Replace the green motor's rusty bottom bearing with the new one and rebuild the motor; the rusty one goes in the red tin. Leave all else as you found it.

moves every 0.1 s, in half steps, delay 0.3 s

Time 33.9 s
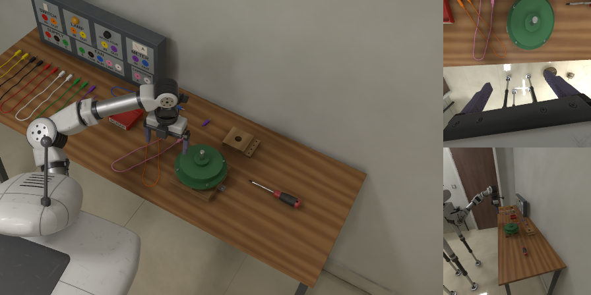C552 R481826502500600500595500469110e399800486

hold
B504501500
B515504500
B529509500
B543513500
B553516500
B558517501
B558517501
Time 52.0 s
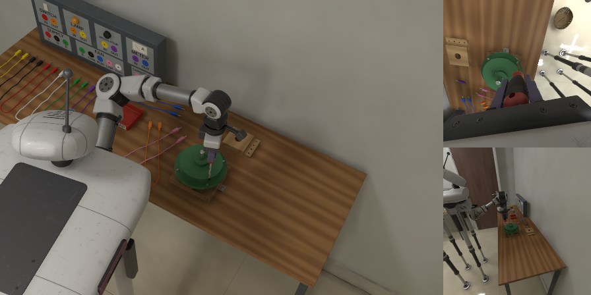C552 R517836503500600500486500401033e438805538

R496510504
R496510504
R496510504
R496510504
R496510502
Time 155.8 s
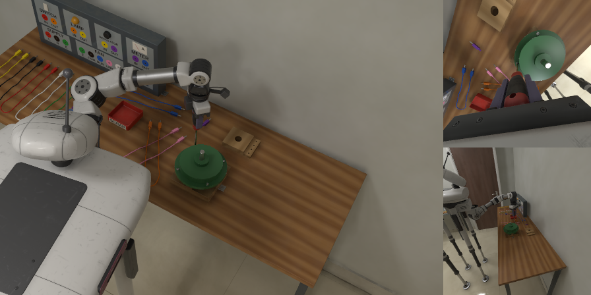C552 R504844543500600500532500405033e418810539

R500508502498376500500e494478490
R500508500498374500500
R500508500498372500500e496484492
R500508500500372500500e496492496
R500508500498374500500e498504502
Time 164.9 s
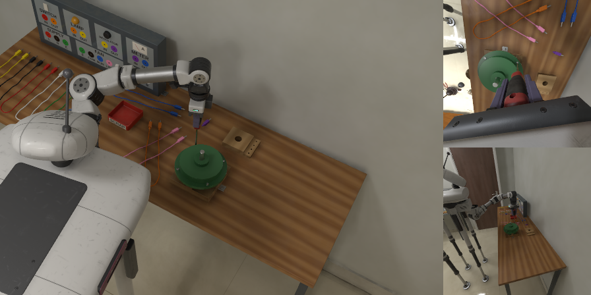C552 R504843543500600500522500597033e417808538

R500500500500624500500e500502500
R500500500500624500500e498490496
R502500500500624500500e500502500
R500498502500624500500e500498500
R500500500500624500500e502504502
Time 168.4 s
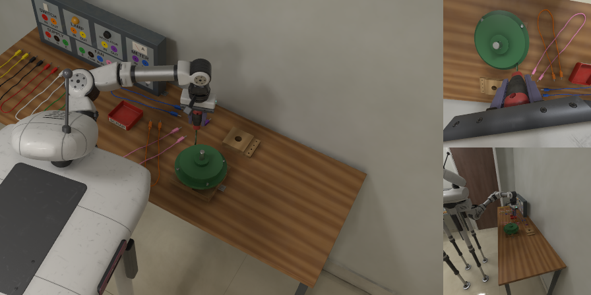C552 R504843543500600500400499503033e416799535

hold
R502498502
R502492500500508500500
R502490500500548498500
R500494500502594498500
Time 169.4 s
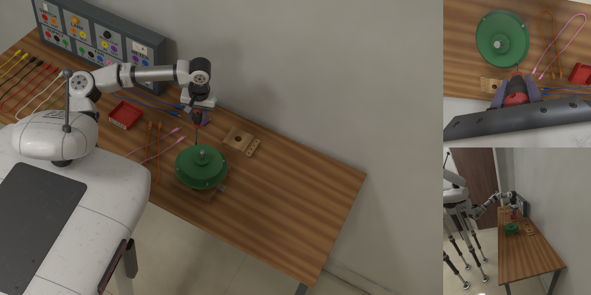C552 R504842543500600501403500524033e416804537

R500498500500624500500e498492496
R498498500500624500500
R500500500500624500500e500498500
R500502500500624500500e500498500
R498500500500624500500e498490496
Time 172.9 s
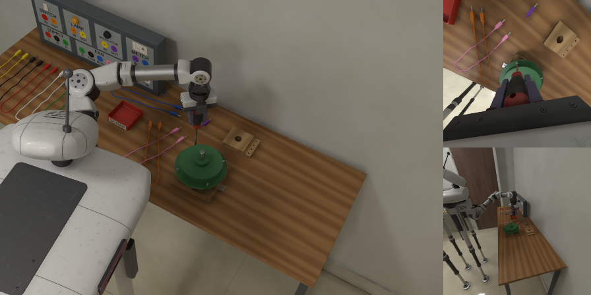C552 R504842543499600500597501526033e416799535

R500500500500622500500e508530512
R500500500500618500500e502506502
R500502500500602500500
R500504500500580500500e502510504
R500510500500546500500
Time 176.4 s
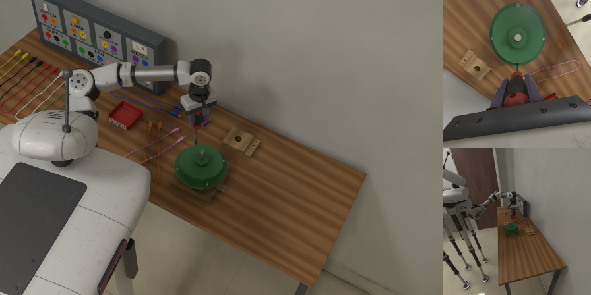C552 R504843543500600500420500440033e416800535

R500506502500470500500
R500506502500492500500
hold
hold
R500490500502500500500
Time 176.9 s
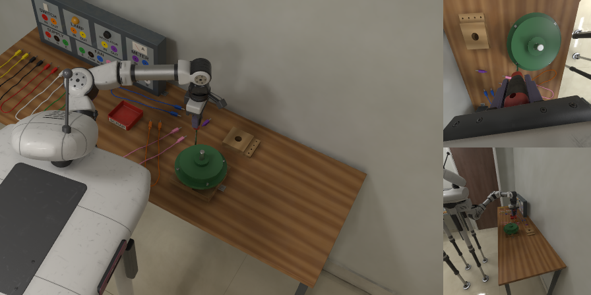C552 R504843543500600500470500405033e416796533

R502472500502504500500
R504452498500518500500
R506448496500536500500
R510462496500562500500
R514480494500584500500
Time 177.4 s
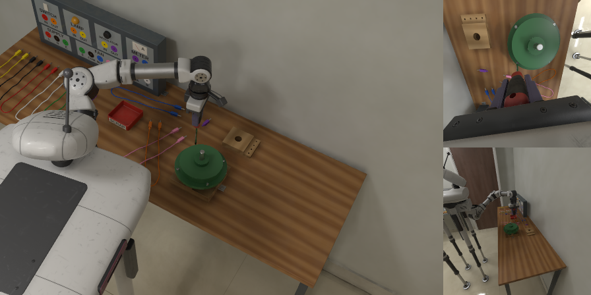C552 R504840543500600500468500405033e416795532

R516494492500600500500e522536521
R516498490500608500500e524540521
R518500492500610500500e524538519
R518500492500610500500e526534515
R518500490500612500500e520516508
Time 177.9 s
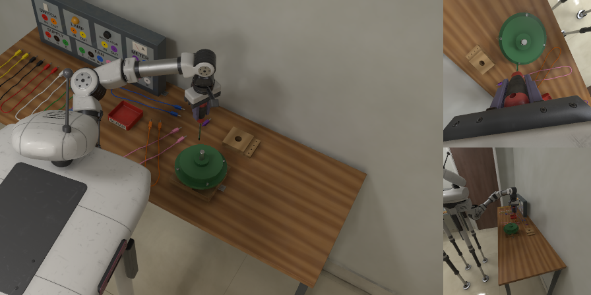C552 R507833542500600500415500447033e420798535

R516500490500612500500e514504502
R516500490500612498500e516508504
R518500490500610498500e514498500
R518500492500610500500e516500500
R516498492502610500500e516494498
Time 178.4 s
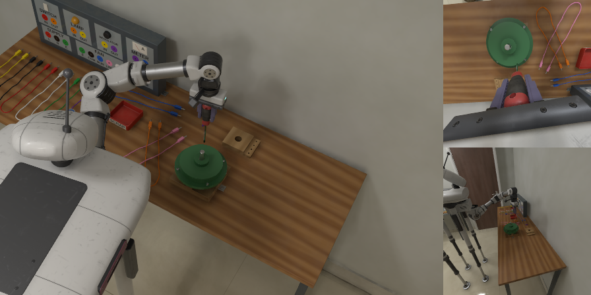C552 R512833539500600500409500542033e426804538

R516500492500612500500e516500500
R518500490500612500500e520508504
R518500490500612500500e516500500
R518500492500610500500e516500500
R516500492500610500500e518506502
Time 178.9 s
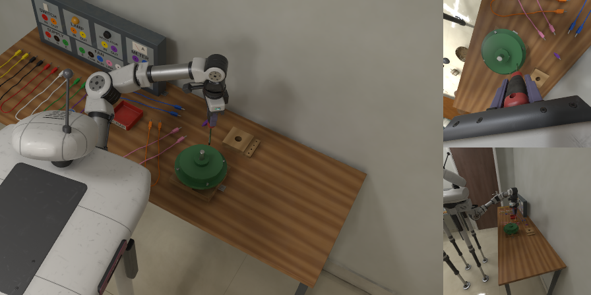C552 R516833537500600500486500599033e431804538

R518500490500612500500e516496498
R516500490500612500500e516498498
R516498490500610500500e514492496
R518500492500610500500e516498498
R518500492500612500500e518504500
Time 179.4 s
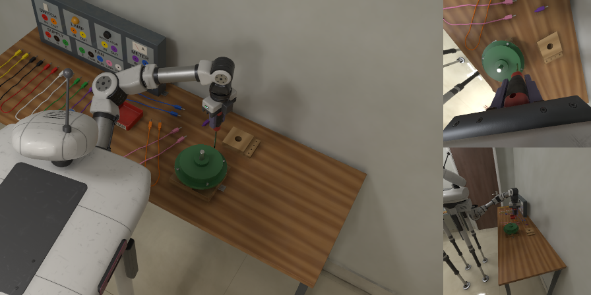C552 R521833534500600500576500565033e435804538

R518500490500612500500e516500498
R516500492500612500500e516504500
R516498492500610500500e518506500
R518500492500610500500e516500498
R518500490500610500500e516502498
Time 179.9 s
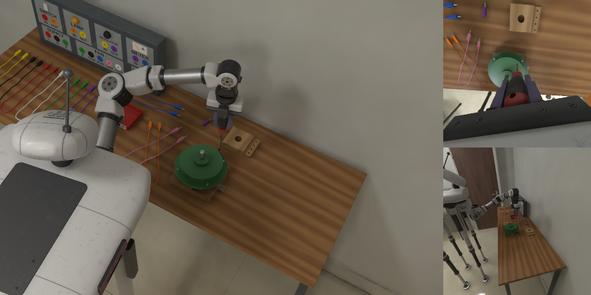C552 R525833532500600500596500472033e440804537

R516502490500606500500e520512502
R512510494500584500500
R508520498500554500500
R504522498500528500500
R502516498
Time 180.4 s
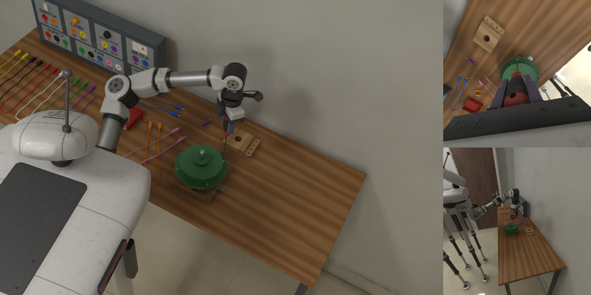C552 R529833530499600500532500405033e445805537

R500508498
hold
hold
R500500500
hold
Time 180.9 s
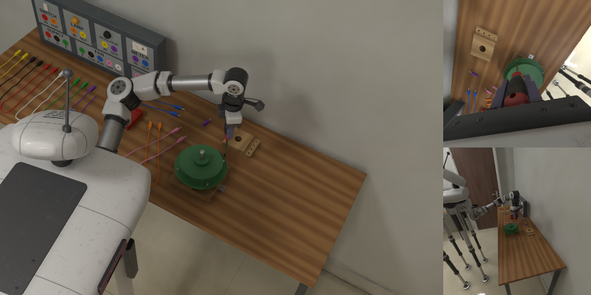C552 R530837529499600500514500401033e446809538

hold
R500512500
R500526500
R500530502e490510504
R498524502e488498500
R500518500e488490498
R500514500e490488498
R500510500e494490498
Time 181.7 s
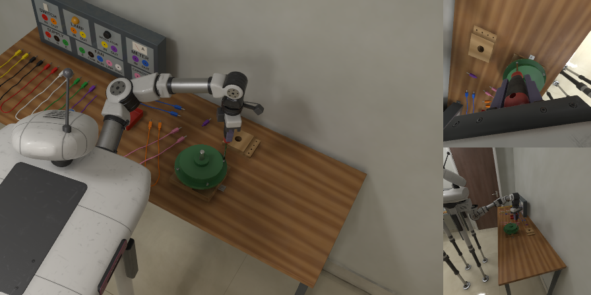C552 R530842529499600500514500401033e445811539

R500510500500492498500e494500500
R500510500500452500500
R502510500500410500500
R502510500500386500500
R500510500500380500500e492486496
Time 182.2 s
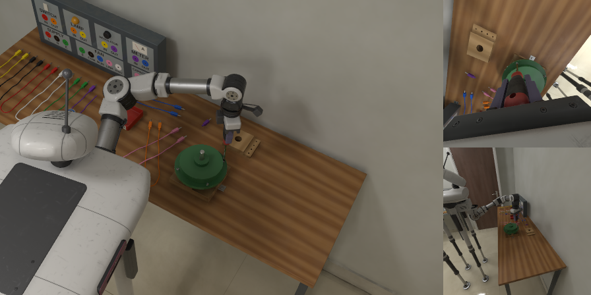C552 R530844529500600500520500402033e443808538

R500510500498378500500
R500510500498380498500
R502510500498380500500
R502510500498378500500e494484494
R502510500498378500500e498508504
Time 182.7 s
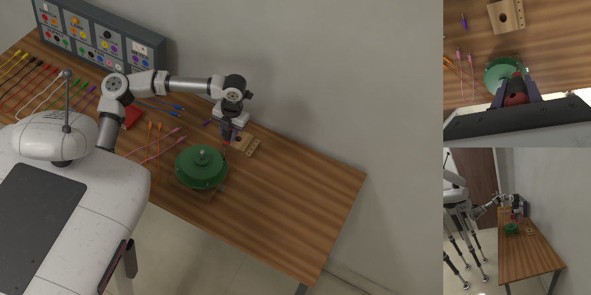C552 R530844529500600500594501465033e442803537

R502510500500380498500e496508504
R502510500500380498500e498514506
R502510500500378498500e496508504
R502510500500378498500e496504502
R502510500500380498500e496504502
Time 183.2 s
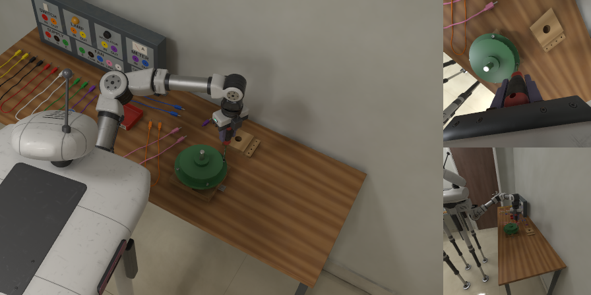C552 R530844529499600500576500565033e442800535

R502510500500380498500e494500500
R504510500500380498500e496506504
R504510500500378498500e496504502
R504510500500378498500e498512506
R502510500500380498500e496504502
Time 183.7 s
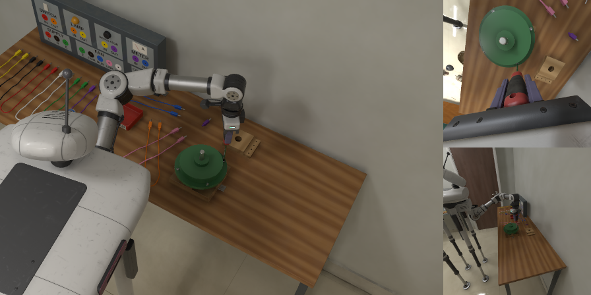C552 R530844529499600500479500598033e441800535

R502510502500380498500e496508504
R502510502500378498500e496500500
R502510502500386498500e498500500
R502510502500426498500e498504502
hold
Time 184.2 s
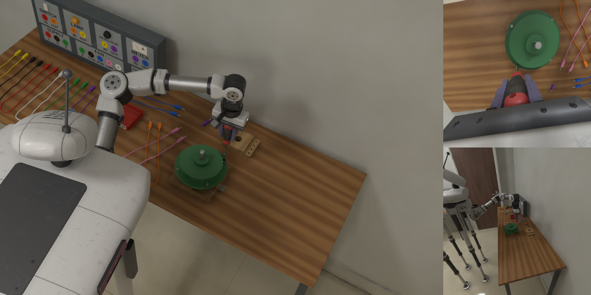C552 R530844529499600500404499529033e441800535

hold
hold
R502500500
R502492500502508498500
R502490500502548498500
R500494500500594500500
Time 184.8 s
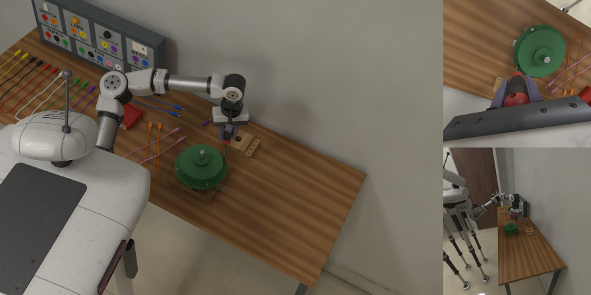C552 R530844529500600500401500486033e441800535

R500500500500618500500
R500500500500622500500
R500500500500624500500
R500500500500624500500
R500500500500624500500e502506502
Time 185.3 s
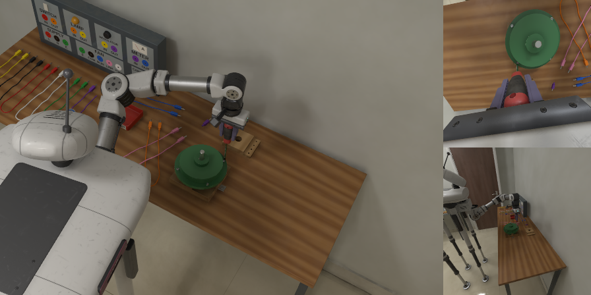C552 R530843529500600500413500550033e442804537

R500500500500624500500
R500498500500624500500e498494498
R500500500500624498500e498498500
R500500500500624498500
R500500500500624500500e500500500
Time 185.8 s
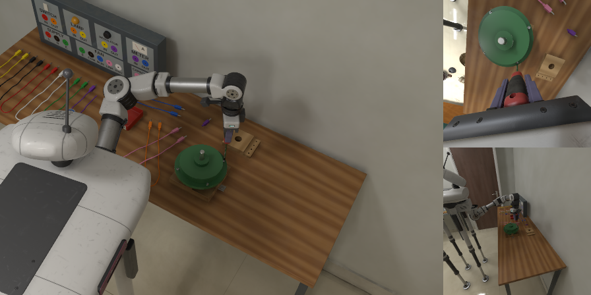C552 R530843529500600500506500600033e444808538

R500500500502624500500
R500498500502624500500e498494498
R500500500500624500500e500496498
R500500502500624500500
R500500500500624500500e500494498
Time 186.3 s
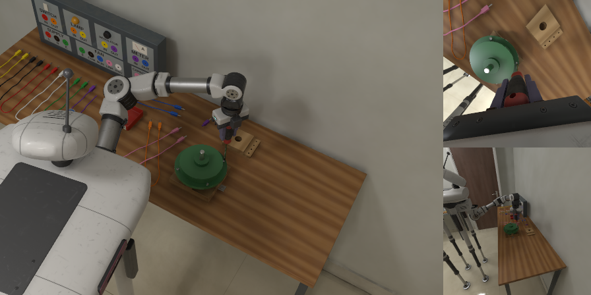C552 R530843529500600500592500539033e444808538

R500500500500624500500
R500498500500624500500e500498500
R500502500500622500500e500494498
R500502500502604500500
R500504498502582500500
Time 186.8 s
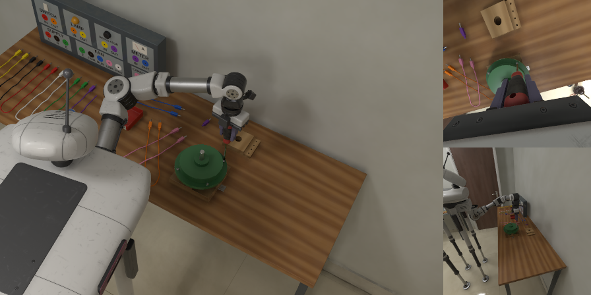C552 R530843529500600500576500435033e444808538

R500510500500548500500
R500516500500512500500
R500512500500472500500
R500510500500440500500
R500510502498408500500
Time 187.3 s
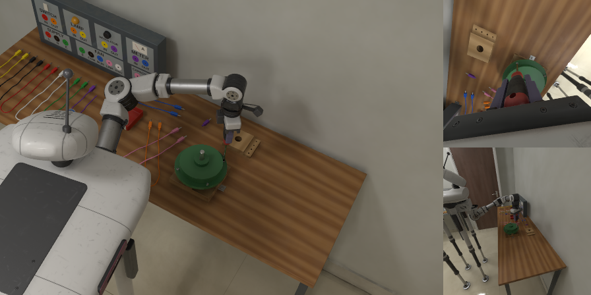C552 R530844529500600500515500401033e444810539

R500510502498386500500
R502510500498376500500
R502510500500374500500e494482494
R502510500498374500500
R500510500498374498500
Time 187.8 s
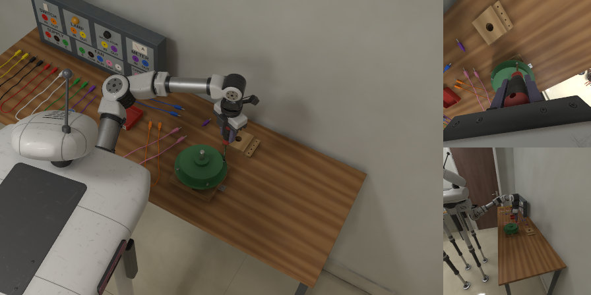C552 R530844529500600500575500434033e443806538

R500510500498372498500e492482494
R502508500498372498500e496496500
R504508500498374500500e498496498
R502508498500374498500e498506502
R502508498500374498500e496504502
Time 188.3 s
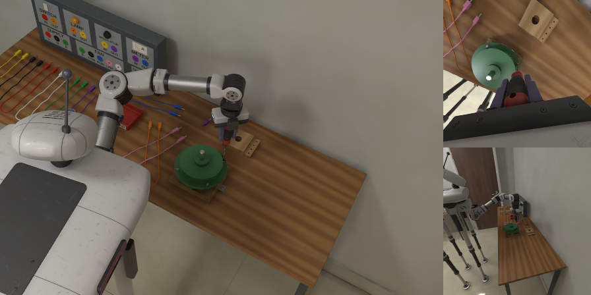C552 R530844529500600500593500538033e441800535

R502506500498374498500e496508504
R502506500498374498500e496502502
R502506500500374498500e498508504
R504506500500372498500
R504506500500372498500e498506502
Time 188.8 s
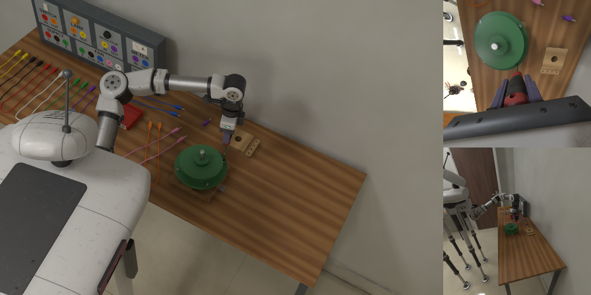C552 R530844529499600500507500600033e441800535

R502506500500374498500e496502502
R502506500500374498500e496500500
R502506502500374498500e498506504
R502506500500382498500e500508504
R502506502500424498500
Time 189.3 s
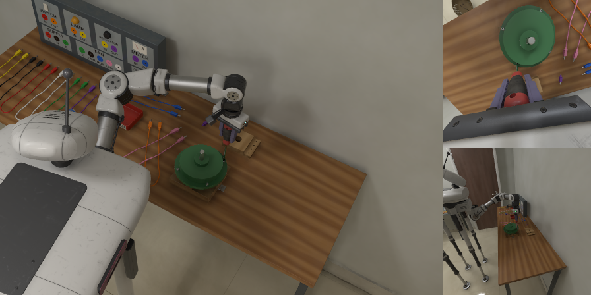C552 R530844529499600500414499551033e442800535

R502506500500468498500
hold
hold
R502498502
R502490502500508498500
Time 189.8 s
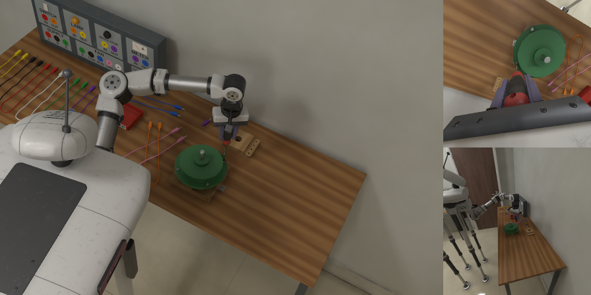C552 R530844529500600500401500486033e441799535

R502490500502548498500
R502494498502594498500
R500500500500618500500
R500500502500622500500
R498500500500624500500
R498498498500624500500
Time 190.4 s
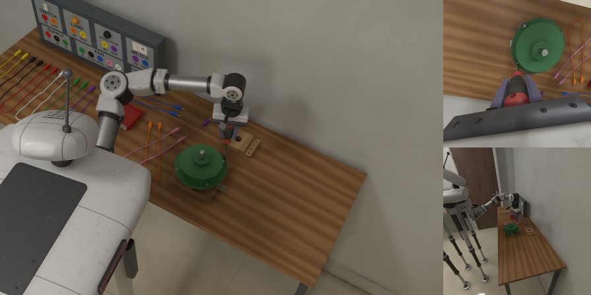C552 R530843529500600500402500519033e442801536

R500500500500624500500e504508502
R502500500500624500500
R500500500500624500500e502502500
R500500500500624500500e498498500
R498500502500624500500
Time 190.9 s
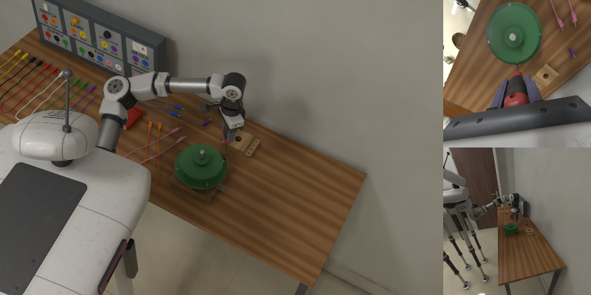C552 R530843529500600500473500596033e443808538

R500498500500624500500e498494498
R500500500500624500500
R500498500500624498500e500502500
R500500500500624500500e498500500
R500500500500624500500
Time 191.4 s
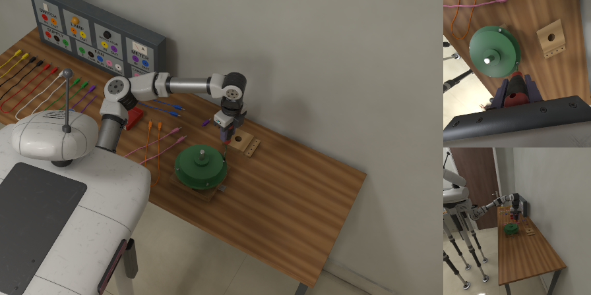C552 R530843529500600499574501567033e444808538

R500500500500624500500e500494498
R500502500500624500500e498494498
R500498500502624500500e500500500
R502500500500622500500e500494498
R500502500500604500500
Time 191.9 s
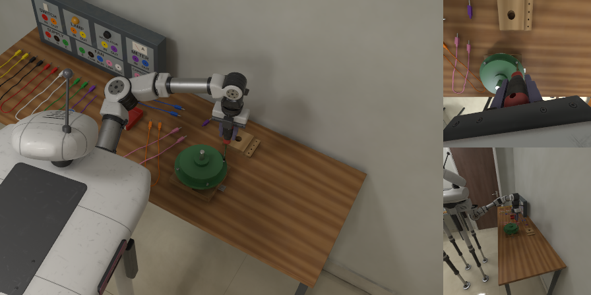C552 R530843529500600499593500463033e444809538

R500504500500582500500
R500510500500548500500
R500516500500512500500
R500512500500472500500
R500510500500440500500
